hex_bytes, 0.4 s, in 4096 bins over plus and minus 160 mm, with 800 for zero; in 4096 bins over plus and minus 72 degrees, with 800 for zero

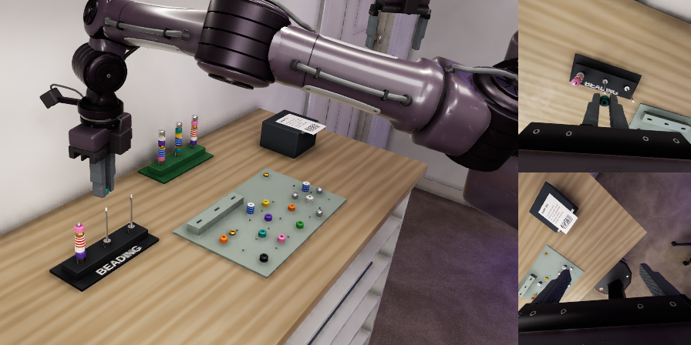R 347 300 1258, 0 100 0, 97 0 24, 110. L -213 483 799, 0 100 0, 33 0 94, 14. Base. Camera 1509, 5 47 88, 99 -11 0

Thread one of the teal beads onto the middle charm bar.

8008008008008008000007E58137FF800800800FFF800800800
